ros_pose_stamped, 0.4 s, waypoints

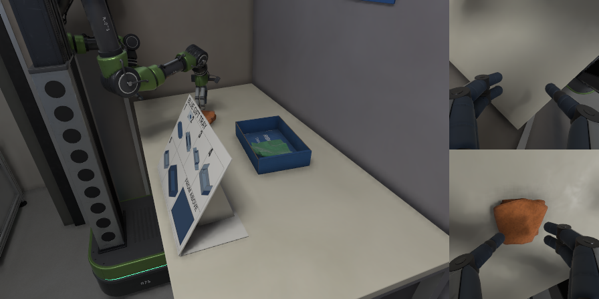R 425 9 91, -4 -8 -100, -44 -89 9, 60, tips 0 -39 146, 12 38 147, -12 38 147. L 189 204 113, 37 4 -93, -78 -52 -34, 66, tips 0 42 146, 12 -41 146, -12 -41 147. Base. Camera 156 -1223 625, 24 81 -53, 95 -30 -4
right_pose: {position: {x: 0.4246, y: 0.0090, z: 0.0906}, orientation: {x: 0.973, y: -0.228, z: -0.011, w: 0.041}}
right_gripper: {position: 0.0602}
right_thumb: {thumb_x: 0.0000, thumb_y: -0.0390, thumb_z: 0.1457}
right_index: {index_x: 0.0115, index_y: 0.0382, index_z: 0.1466}
right_middle: {middle_x: -0.0115, middle_y: 0.0383, middle_z: 0.1467}
left_pose: {position: {x: 0.1888, y: 0.2043, z: 0.1125}, orientation: {x: -0.858, y: 0.477, z: -0.157, w: 0.109}}
left_gripper: {position: 0.0660}
left_thumb: {thumb_x: 0.0000, thumb_y: 0.0420, thumb_z: 0.1457}
left_index: {index_x: 0.0115, index_y: -0.0412, index_z: 0.1464}
left_middle: {middle_x: -0.0115, middle_y: -0.0409, middle_z: 0.1465}
base: {forward: 0.0000, left: 0.0000, turn_left: 0.000}

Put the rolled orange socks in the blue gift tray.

right_pose: {position: {x: 0.4376, y: 0.0456, z: 0.0572}, orientation: {x: 0.968, y: -0.227, z: -0.027, w: 0.106}}
right_gripper: {position: 0.0568}
right_thumb: {thumb_x: 0.0000, thumb_y: -0.0383, thumb_z: 0.1455}
right_index: {index_x: 0.0115, index_y: 0.0364, index_z: 0.1464}
right_middle: {middle_x: -0.0115, middle_y: 0.0365, middle_z: 0.1466}
left_pose: {position: {x: 0.1889, y: 0.2044, z: 0.1125}, orientation: {x: -0.858, y: 0.477, z: -0.157, w: 0.109}}
left_gripper: {position: 0.0666}
left_index: {index_x: 0.0115, index_y: -0.0413, index_z: 0.1463}
left_middle: {middle_x: -0.0115, middle_y: -0.0410, middle_z: 0.1464}
base: {forward: 0.0000, left: -0.0001, turn_left: 0.000}
